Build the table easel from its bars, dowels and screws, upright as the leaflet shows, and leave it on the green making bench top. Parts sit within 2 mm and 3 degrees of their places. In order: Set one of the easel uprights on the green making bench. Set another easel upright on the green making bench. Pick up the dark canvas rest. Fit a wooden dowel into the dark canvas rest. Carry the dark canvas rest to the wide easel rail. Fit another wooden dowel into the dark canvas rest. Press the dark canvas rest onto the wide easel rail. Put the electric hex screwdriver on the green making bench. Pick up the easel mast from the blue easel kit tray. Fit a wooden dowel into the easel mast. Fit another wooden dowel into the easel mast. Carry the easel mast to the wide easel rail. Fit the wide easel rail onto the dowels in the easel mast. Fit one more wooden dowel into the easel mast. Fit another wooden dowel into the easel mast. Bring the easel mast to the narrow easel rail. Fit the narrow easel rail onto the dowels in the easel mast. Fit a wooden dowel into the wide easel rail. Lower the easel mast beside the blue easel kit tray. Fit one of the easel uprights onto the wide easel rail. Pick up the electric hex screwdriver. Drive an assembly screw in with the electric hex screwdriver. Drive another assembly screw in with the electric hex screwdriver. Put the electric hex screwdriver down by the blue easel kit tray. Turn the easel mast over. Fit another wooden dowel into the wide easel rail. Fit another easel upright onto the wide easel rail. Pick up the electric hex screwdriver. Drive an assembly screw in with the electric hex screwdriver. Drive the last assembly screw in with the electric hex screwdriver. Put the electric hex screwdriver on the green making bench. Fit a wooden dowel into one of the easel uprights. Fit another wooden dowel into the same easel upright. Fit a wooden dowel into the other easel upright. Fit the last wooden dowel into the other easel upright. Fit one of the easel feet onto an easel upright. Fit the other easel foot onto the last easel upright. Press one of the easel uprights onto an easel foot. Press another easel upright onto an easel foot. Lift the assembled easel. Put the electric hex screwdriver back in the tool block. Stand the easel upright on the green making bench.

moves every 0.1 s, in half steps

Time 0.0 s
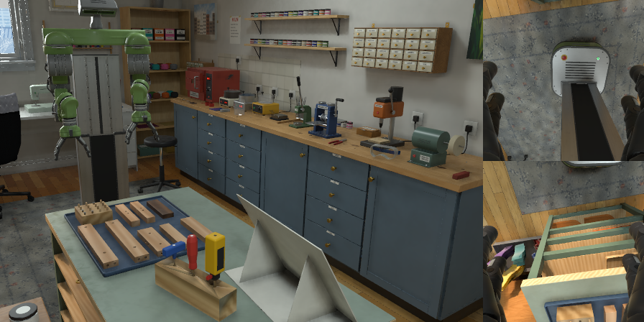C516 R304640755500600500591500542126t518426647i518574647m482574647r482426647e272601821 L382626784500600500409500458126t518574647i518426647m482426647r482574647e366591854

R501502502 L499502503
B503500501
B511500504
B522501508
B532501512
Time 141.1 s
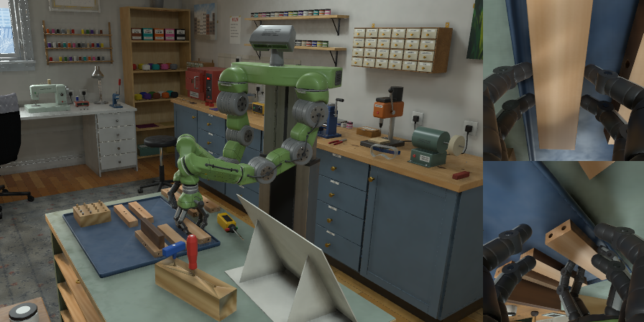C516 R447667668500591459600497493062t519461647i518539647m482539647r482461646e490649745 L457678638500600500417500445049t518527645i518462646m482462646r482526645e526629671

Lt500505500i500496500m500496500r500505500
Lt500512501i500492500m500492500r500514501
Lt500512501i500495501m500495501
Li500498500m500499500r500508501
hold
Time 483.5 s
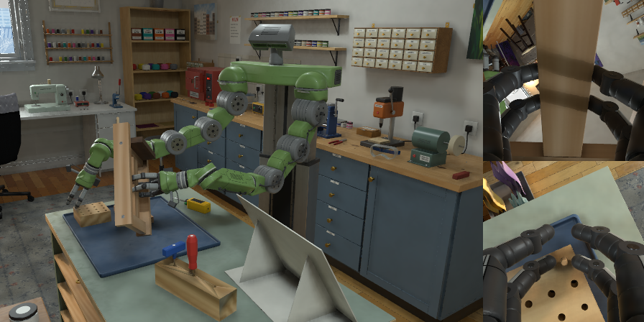C516 R334666671451587491483500598016t519484646i518516646m482516646r482484646e432612716 L415624601401516498492445417042t518530643i518472644m482472644r482530645e532632654

Rt500502500i500497500m500498500r500502500
Rt500504500i500495500m500496500r500504500
hold
Rt500504500i500495500m500496500r500504500
Rt500504500i500495500m500496500r500504500
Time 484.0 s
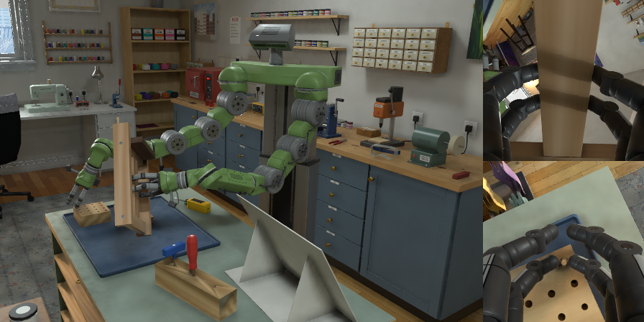C516 R334666671451587491483500598006t519489646i518510647m482512646r482487646e432612716 L415624601401516498492445417042t518530643i518472644m482472644r482530645e532632654

Rt500504500i500495500m500496500r500504500
Rt500504500i500495500m500496500r500505500
Rt500504500i500496500m500500501r500505500
Rt500504501m500501500r500501500
Rt500502499i500495498m500494498r500506498
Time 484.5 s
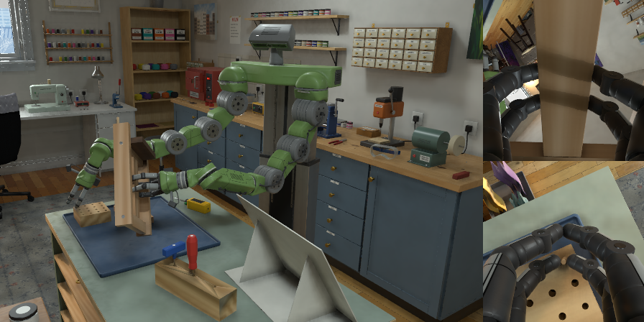C516 R334666671451587491483500598000t519493647i518507648m482511647r482489647e432612715 L415624601401516498492445417042t518530643i518472644m482472644r482530645e532632654

Ri500494497m500494497r500506497
Rt500504498i500492497m500491498r500508498
Rr500508497
hold
R503496503m500493497r500508497
R503490503
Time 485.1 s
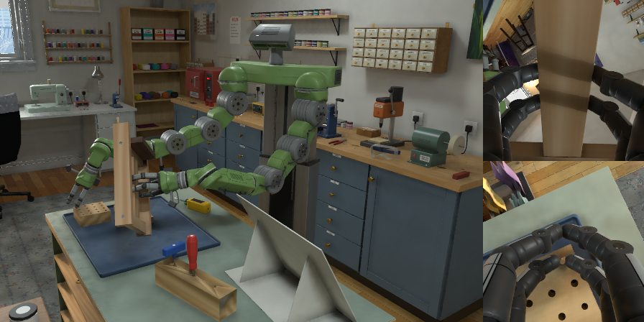C516 R334666671451587491483500598000t519493647i518505647m482509647r482489647e432611715 L415624601401516498492445417042t518530643i518472644m482472644r482530645e532632654

R505474502t500504498
R505458502t500503498i500494497
R509444500
R514434498498498501500
R526422489495498502500
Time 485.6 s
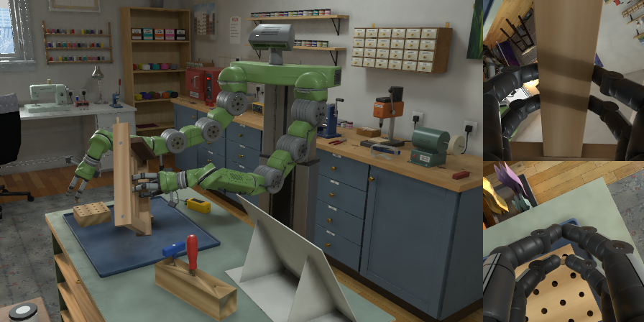C516 R335656671451587491482500598000t519493647i518505647m482509647r482489647e433610716 L415624601401516498492445417042t518530643i518472644m482472644r482530645e532632654

R537416479490498502500
R551414471488498503500
R561412465487496501500
R566412462486494502500t500503498i500495497
R567412460486494502500
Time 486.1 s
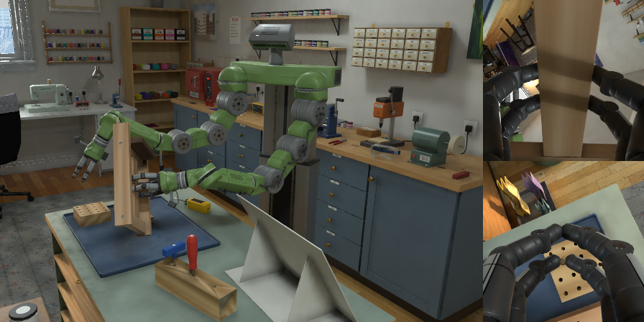C516 R347633662449583479479511597000t519493646i518505647m482509647r482489647e439611715 L415624601401516498492445417042t518530643i518472644m482472644r482530645e532632654

R567414460485494500500i500496498
R569414459485494500500
R568416457485494500500
R568416455486494497500
R567416453486492497500t500502499
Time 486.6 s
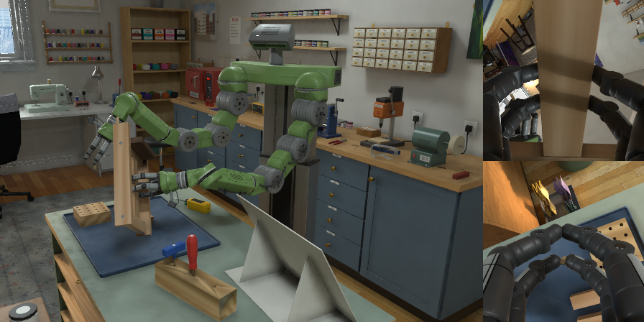C516 R364612650450579466474524593000t519493646i518505646m482509647r482489647e445607711 L415624601401516498492445417042t518530643i518472644m482472644r482530645e532632654

R566416451485492500500
R565418450485492500500
R564418448486492497500
R564420446486492497500
R561422445484490498500
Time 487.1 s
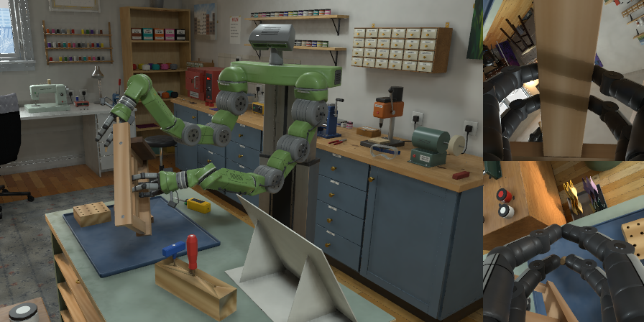C516 R381590636454574452468536587000t519492646i518505646m482509647r482489647e449598705 L415624601401516498492445417042t518530643i518472644m482472644r482530645e532632654

R561422445484490498500
R561422445486490497500
R563422444485490496500
R563424444483488496500
R560428448484488498500
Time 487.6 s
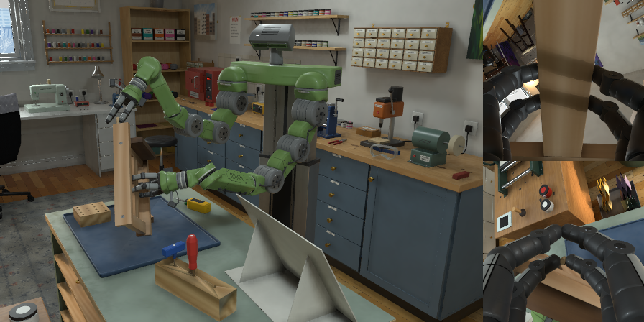C516 R396570620461568438461549578000t519492646i518505646m482509647r482489647e452587697 L415624601401516498492445417042t518530643i518472644m482472644r482530645e532632654

R556432454486490497500
R545448467488492499500
R531464480493494499500
R516482493496496500500
hold
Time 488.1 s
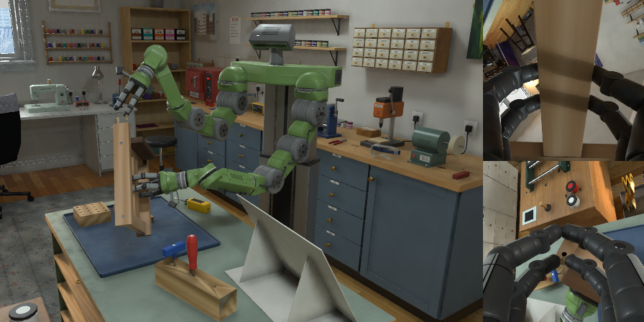C516 R406559611466564431457555571000t519492646i518505646m482509647r482489647e454581692 L415624601401516498492445417042t518530643i518472644m482472644r482530645e532632654

hold
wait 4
R504498505
hold
R504498505
hold
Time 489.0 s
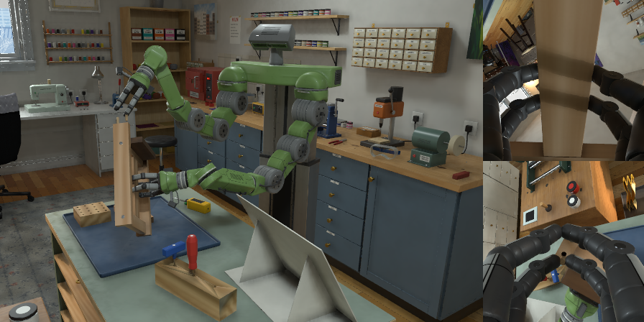C516 R405559611466563430457556571000t519492646i518505646m482509647r482489647e454581693 L415624601401516498492445417042t518530643i518472644m482472644r482530645e532632654

hold
R504502498497500497500
R503506497494498496500
R502506499
R503500503497500499500
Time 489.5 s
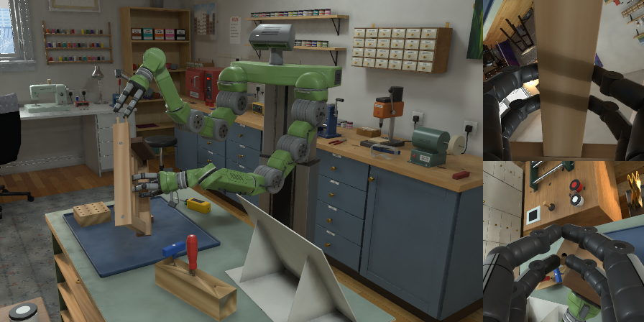C516 R405561610468562428457558569000t519492646i518505646m482509647r482489647e453583693 L415624601401516498492445417042t518530643i518472644m482472644r482530645e532632654

hold
R505496502
hold
R503498503500498500500
R501498502i500497498
R500498500
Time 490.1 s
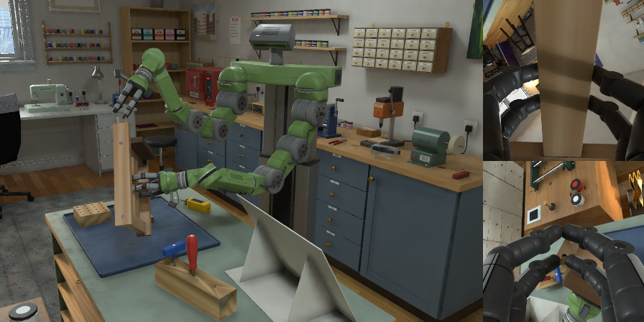C516 R405561610469562428457559569000t519492646i518505646m482509647r482489647e453583693 L415624601401516498492445417042t518530643i518472644m482472644r482530645e532632654

R502500499499498498500
R504504498t500502499
R505506498
R505504498
R506502499i500496499
